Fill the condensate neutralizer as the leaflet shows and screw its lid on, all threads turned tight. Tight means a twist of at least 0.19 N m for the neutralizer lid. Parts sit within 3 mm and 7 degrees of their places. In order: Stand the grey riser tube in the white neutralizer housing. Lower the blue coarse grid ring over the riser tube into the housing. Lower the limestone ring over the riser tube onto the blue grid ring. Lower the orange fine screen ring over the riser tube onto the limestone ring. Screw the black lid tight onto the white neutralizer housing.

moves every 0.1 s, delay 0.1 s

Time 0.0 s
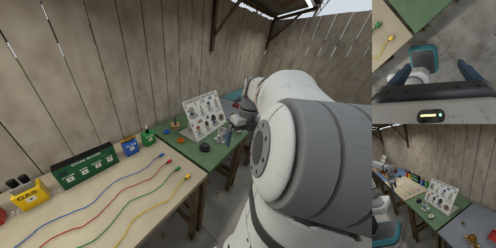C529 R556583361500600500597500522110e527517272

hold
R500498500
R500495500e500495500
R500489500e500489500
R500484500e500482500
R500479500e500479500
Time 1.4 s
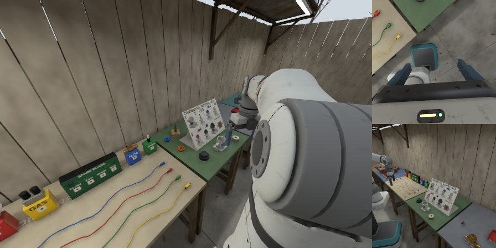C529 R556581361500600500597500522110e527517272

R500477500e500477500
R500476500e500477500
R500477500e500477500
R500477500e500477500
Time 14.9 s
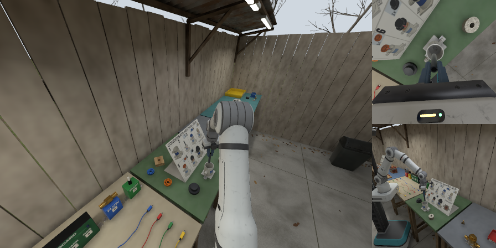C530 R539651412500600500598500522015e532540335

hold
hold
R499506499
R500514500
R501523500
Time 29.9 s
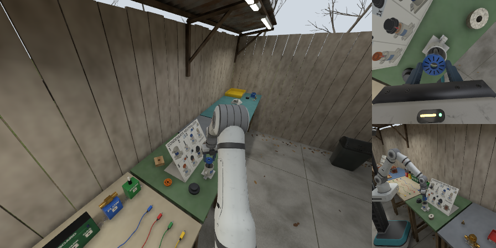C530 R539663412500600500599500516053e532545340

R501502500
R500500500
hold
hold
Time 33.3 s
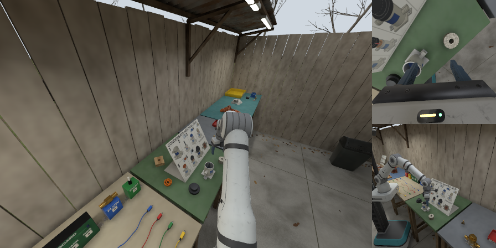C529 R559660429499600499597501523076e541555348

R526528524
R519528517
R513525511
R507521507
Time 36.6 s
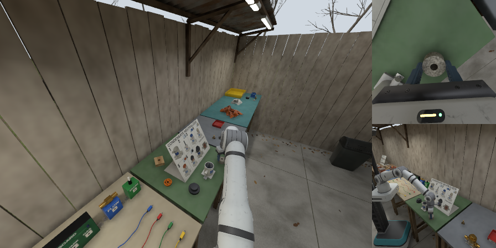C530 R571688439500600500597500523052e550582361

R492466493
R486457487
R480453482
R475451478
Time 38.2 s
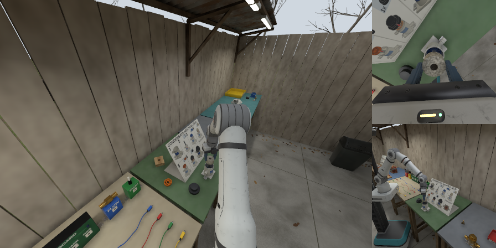C530 R540660412500600500597500522052e532544339

hold
R501505500
R501511500
R501517500
R500519500
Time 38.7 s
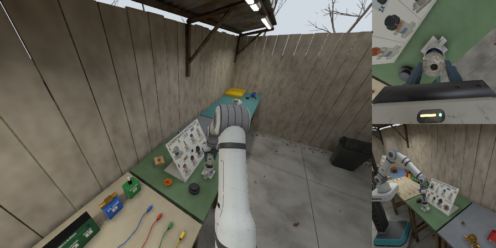C529 R540662413500600500597500522052e533545340

R500519499
R500517500
R500514500
R500511500
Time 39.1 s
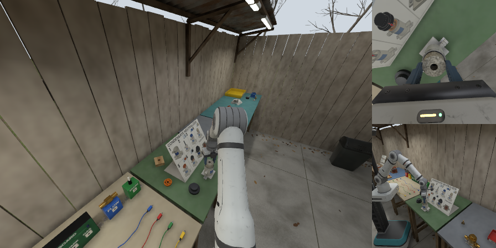C530 R540670413500600500597500522052e533548343

R500508499
R500506499
hold
hold
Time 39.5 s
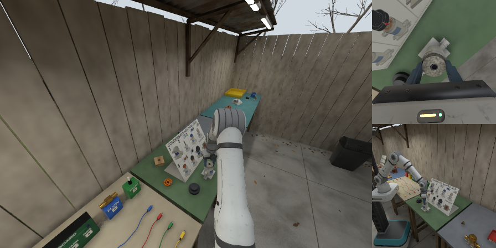C529 R540674413500600500597500522052e533550345

hold
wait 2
R500500500500500500510
hold
hold
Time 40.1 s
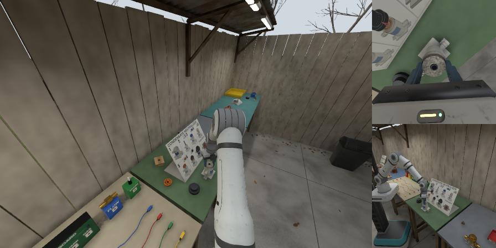C530 R540674413500600500597500522055e533550345

hold
R500494500
R500485500
R495476497500503500500
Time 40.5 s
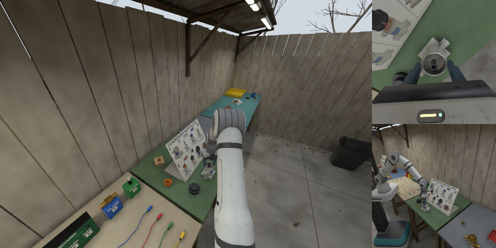C530 R540673413500600500597500522062e533550345

R487470493500507500500
R475468488500510500514
R463471482500511500500
R454476477500512500500
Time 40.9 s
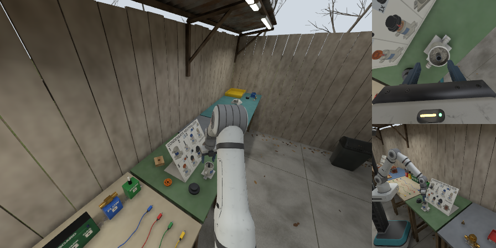C530 R535662410500600500599500514062e530543338

R450482475500512500500
R449488474500512500500
R449494474500512501500
R449500474500512501500
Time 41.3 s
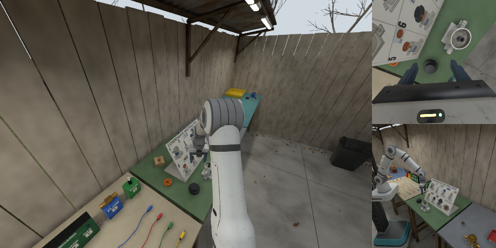C529 R515654401501600501600499498076e521536329

R448506475499512501500
R448512476499512500500
R449518479500512500500
R451524483500512501500
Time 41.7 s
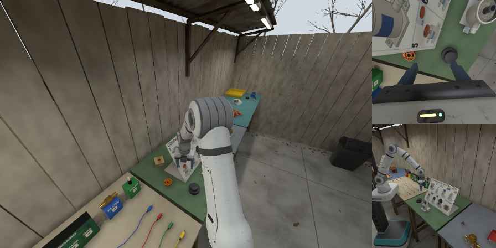C529 R494656391500600500598500481076e511534325

R453529490500512501500
R458533499500512501500
R466534508500512501500
R477532512500512501500
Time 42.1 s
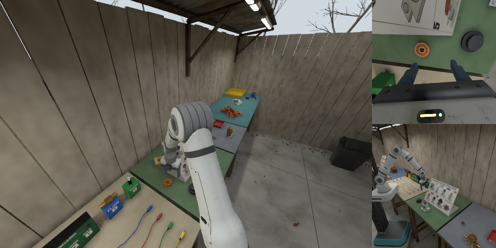C529 R475668387500600500593500464076e500540329

R486529514500511500500
R492523511500510500500
R496518507500508501500
R500511503501506501500
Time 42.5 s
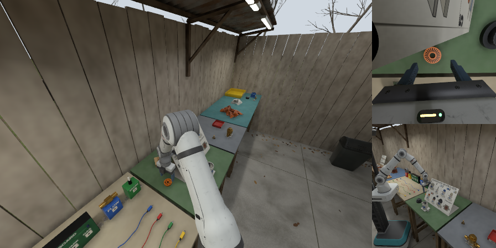C530 R468680391501600500587499450076e494549337

hold
hold
hold
hold
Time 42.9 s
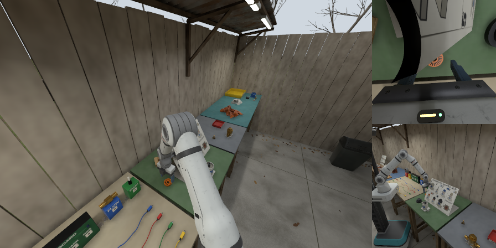C529 R468683392500600500584500445076e493551339

R500508500
R500517500
R500523501
R500521501
R501516500
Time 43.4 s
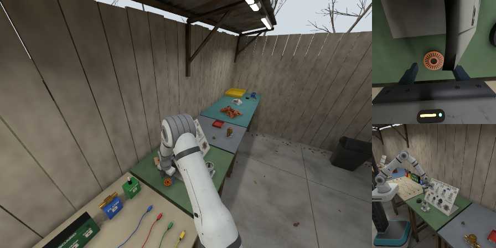C530 R468688392500600500584500445076e492555341

R500510500
R500505500
hold
hold
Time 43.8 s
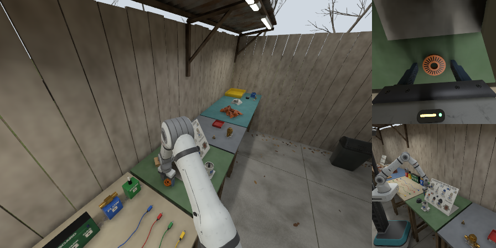C530 R468693393500600500584500445076e491558344

R500500500500500500473
R500500500
hold
hold
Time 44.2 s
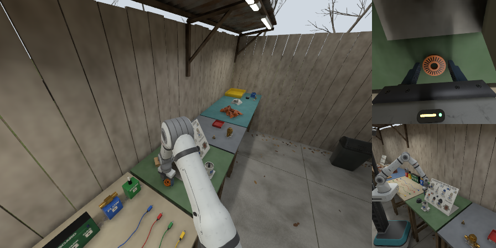C530 R468693393500600500584500445060e491558344

hold
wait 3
R500494499500499500500
R501487498500497500500
R503478493500494500500
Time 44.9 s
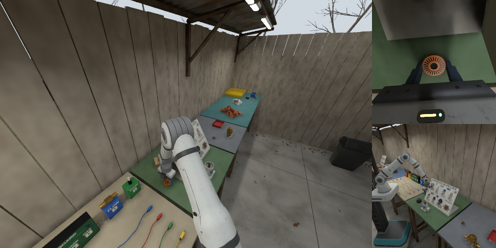C530 R468693392500600500584500446053e491558343

R506472487500492500500
R512465482500491500500
R520461480499491500500
R530459485499491500500
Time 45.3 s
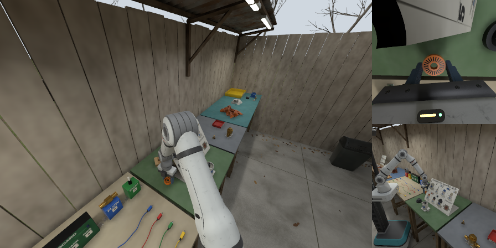C530 R470682388500600501589501455053e494549337

R537461494499490499500
R542465504500489499500
R544469511500489499500
R546473517500489500500
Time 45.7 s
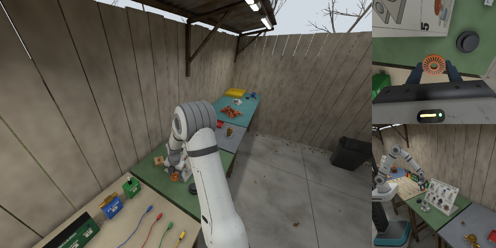C529 R484666385500600500595500468053e505537327

R547476521500489500500
R547480523500489499500
R547483525500489499500
R548487526500489499500
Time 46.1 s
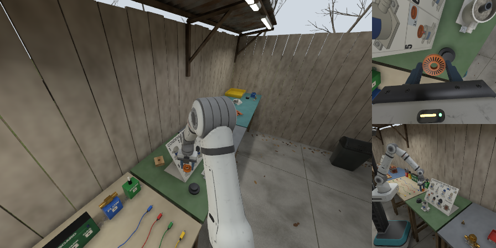C529 R503656392499600500598501483053e516534325

R548491527500489500500
R548497527500489500500
R546504526500490499500
R541512523500490499500
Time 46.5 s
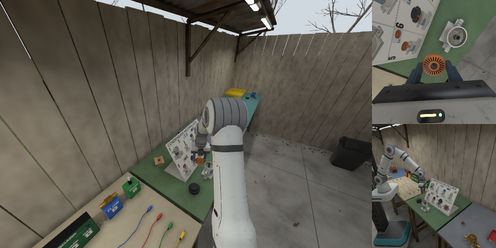C529 R522652403499600500600501498053e524536329

R534517520500490499500
R525519515501490500500
R518520510501490500500
R510517505500491500500
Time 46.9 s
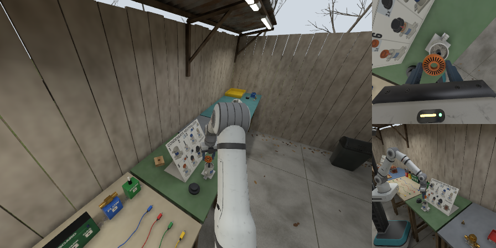C530 R537658411500600500599500513053e531542337

R504514502500493500500
hold
R500503499
hold
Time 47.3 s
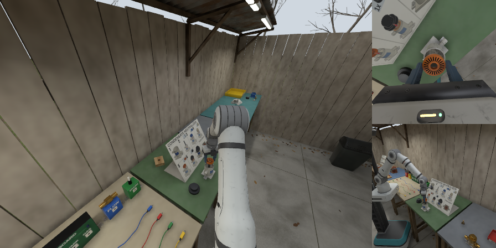C530 R540664412500600500597500522053e533546341

R500500500
hold
hold
R500505500
R500511500
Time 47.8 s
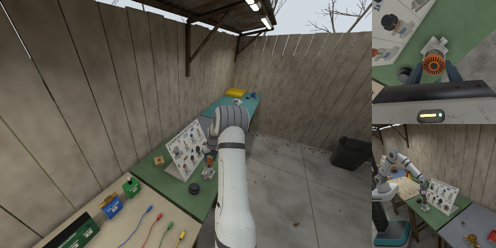C529 R540664413500600500598500522053e533546341

R500515500
R500515499
R500514499
R500512500
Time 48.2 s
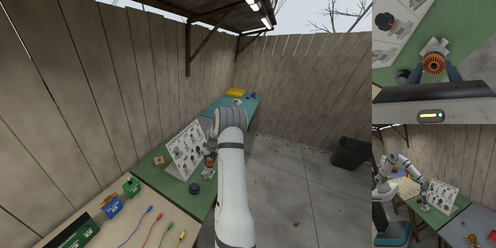C530 R540669412500600500598500522053e533548343

R500509500
R500506500
hold
hold
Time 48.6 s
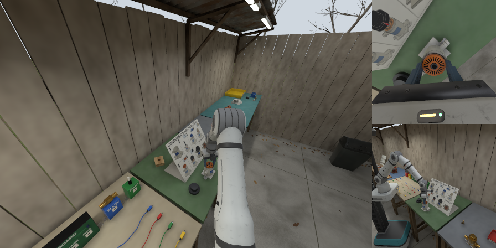C530 R540673412500600500598500522053e533550345

hold
R500500499500500500510
R500500499500500500509
hold
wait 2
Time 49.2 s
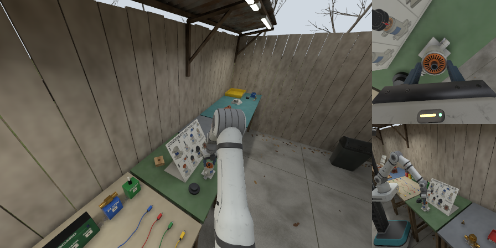C529 R540674412500600500598500522062e533550345

hold
R500495500
R500486500
R499477498500497500500
R496471494500491500500
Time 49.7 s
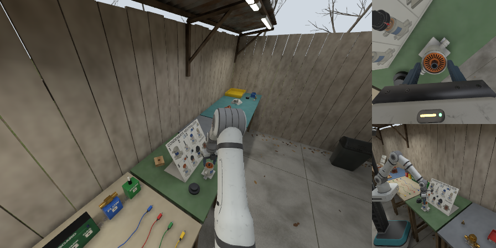C530 R540671412500600500598500522062e533549344

R488470486500485500510
R478472476500482500500
R470480466500481500500
R465491460500481500500
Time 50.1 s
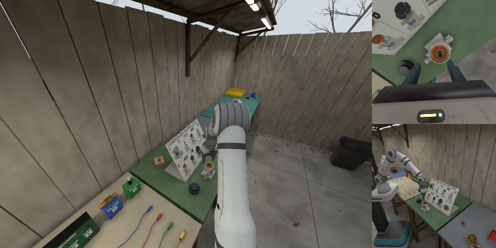C530 R535660407500600500592500539064e530541336

R464504458500480500500
R465515459500480500500
R469522464499480500500
R474526470499481500500
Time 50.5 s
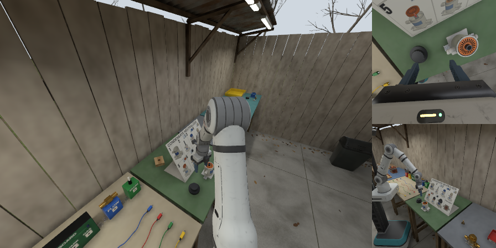C529 R521660391500600501578500563072e523534326

R481528478500481500500
R487527484500481500500
R492522490500483500500
R496517495500486500500
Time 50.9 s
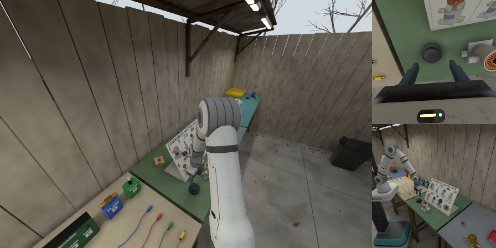C529 R512671381500600500558499581072e519535328

R498511499500491500500
R500505500
R500501500
R501499500500500501500
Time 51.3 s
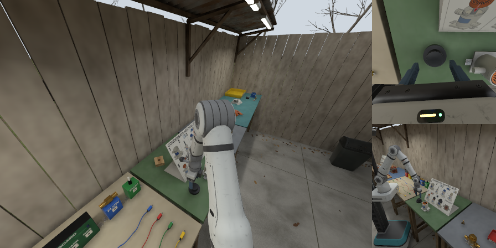C530 R511676380500600500546500589072e517538332

hold
R500500500500500500500
hold
hold
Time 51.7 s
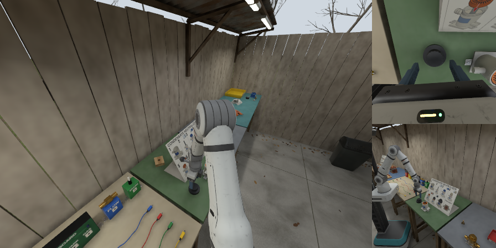C530 R511676380500600500546500589072e517538332

R501507500
R501514500
R501520501
R501521501
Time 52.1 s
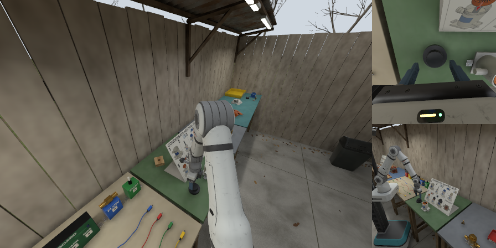C529 R511679380500600500546500589072e517540334

R501520501
R501516500
R500512500
R500508500
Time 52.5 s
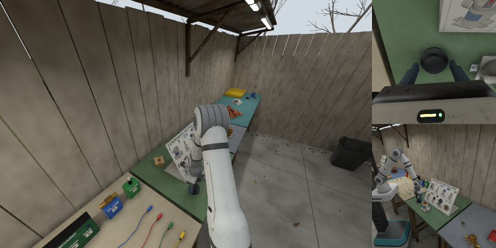C530 R511687381500600500546500589072e517545339

hold
R500501500
hold
R500500500500500500469
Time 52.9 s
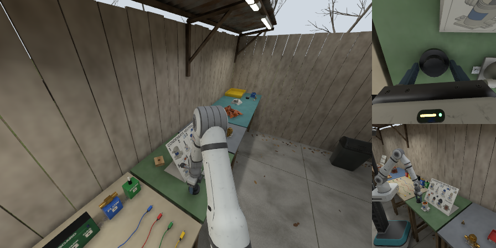C529 R511689381500600500546500589072e516546341

hold
hold
hold
hold
